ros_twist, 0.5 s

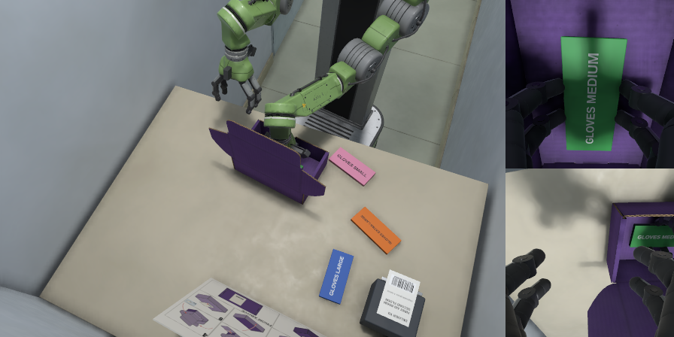R 519 -119 174, 24 4 -97, -4 100 3, 90, tips 18 -53 147, 18 53 147, -18 52 147, -18 -53 147. L 564 57 20, 0 0 -100, 100 1 0, 52, tips 19 36 146, 18 -32 146, -18 -33 146, -18 35 146. Base. Camera 1049 354 1080, -35 -30 -88, -54 84 -7

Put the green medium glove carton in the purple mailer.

right_twist: {linear: {x: 0.000, y: 0.000, z: 0.000}, angular: {x: 0.00, y: 0.00, z: 0.00}}
right_gripper: {position: 0.090}
right_thumb: {thumb_x: 0.000, thumb_y: 0.000, thumb_z: 0.000}
right_index: {index_x: 0.000, index_y: 0.000, index_z: 0.000}
right_middle: {middle_x: 0.000, middle_y: 0.000, middle_z: 0.000}
right_ring: {ring_x: 0.000, ring_y: 0.000, ring_z: 0.000}
left_twist: {linear: {x: 0.001, y: 0.000, z: -0.002}, angular: {x: 0.00, y: 0.00, z: 0.00}}
left_gripper: {position: 0.060}
left_thumb: {thumb_x: 0.000, thumb_y: 0.024, thumb_z: 0.002}
left_index: {index_x: 0.000, index_y: -0.036, index_z: 0.006}
left_middle: {middle_x: 0.000, middle_y: -0.035, middle_z: 0.006}
left_ring: {ring_x: 0.000, ring_y: 0.041, ring_z: 0.006}
cmd_vel: {linear: {x: 0.000, y: 0.000}, angular: {z: 0.000}}
